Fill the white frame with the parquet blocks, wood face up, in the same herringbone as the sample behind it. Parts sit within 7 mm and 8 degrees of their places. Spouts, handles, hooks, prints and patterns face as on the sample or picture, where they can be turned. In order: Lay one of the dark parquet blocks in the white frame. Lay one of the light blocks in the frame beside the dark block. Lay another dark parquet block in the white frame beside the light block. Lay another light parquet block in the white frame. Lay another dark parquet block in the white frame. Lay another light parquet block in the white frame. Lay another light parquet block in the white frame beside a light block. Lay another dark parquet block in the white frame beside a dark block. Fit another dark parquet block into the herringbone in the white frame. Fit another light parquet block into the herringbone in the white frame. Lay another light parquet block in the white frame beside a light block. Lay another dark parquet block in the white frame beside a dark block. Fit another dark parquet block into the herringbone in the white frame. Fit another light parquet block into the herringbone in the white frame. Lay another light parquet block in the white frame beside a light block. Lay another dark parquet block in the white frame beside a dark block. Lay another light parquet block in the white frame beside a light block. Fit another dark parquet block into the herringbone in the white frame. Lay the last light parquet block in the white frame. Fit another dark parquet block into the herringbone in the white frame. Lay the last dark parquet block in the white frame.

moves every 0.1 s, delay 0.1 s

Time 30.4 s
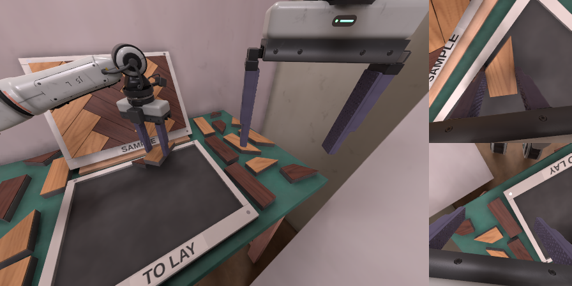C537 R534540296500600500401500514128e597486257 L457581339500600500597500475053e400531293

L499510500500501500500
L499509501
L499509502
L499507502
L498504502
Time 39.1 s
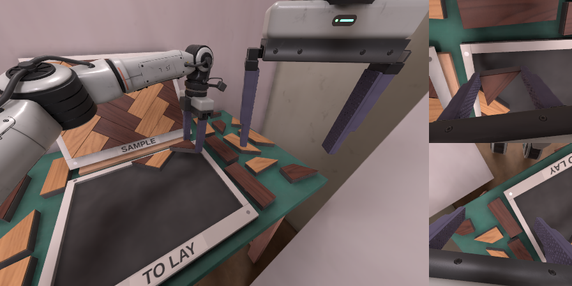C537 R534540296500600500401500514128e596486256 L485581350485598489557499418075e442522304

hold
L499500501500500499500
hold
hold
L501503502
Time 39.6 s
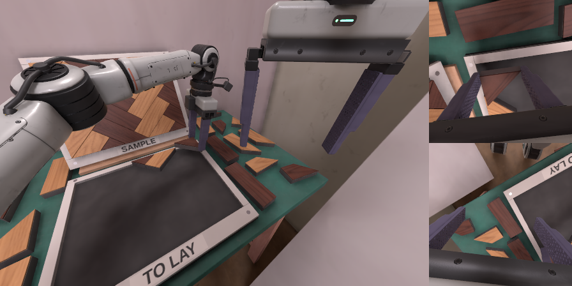C537 R534540296500600500401500514128e597486256 L488581352485599492550500414075e445522304

L502507504
L501510503
L500510501
L499510501
L499510503
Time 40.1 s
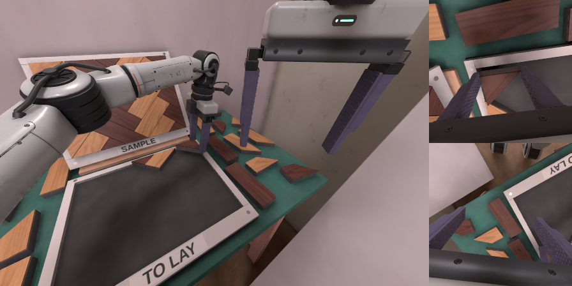C537 R534540296500600500401500514128e597486256 L488584353485598491550500414075e446524305

L499508506
L498505508
L499502505
L500501502500500500510
L500501500500500500508
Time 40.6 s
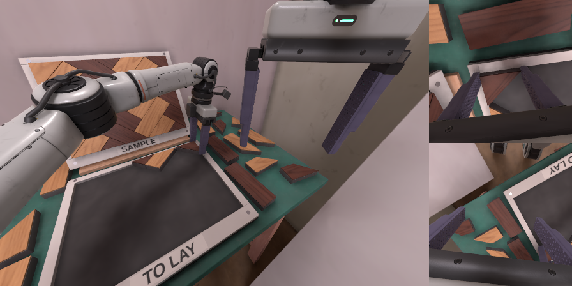C537 R534540296500600500401500514128e597486256 L487588356485598491550500414075e448526305

hold
hold
hold
hold
L500499500
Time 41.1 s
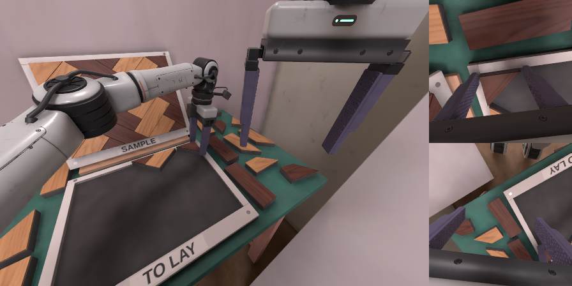C537 R534540296500600500401500514128e597486256 L487588356485598491550500414083e448526305

L500495500
L500490500
L500485500
L499480500
L495480497
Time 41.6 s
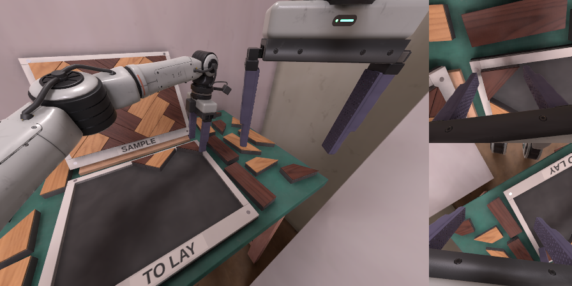C537 R534540296500600500401500514128e597486257 L487583356485599491550500414083e448524305

L488481493
L476484486
L464486479e451484492
L457487475e446482486
L454488473e446485482
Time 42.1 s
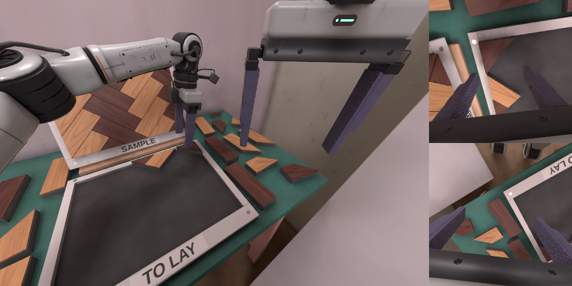C537 R534540296500600500401500514128e597486256 L475574348485599492550501414083e434517303

L453489472e449485478
L452489472e452488475
L452493472
L452499472
L454502473
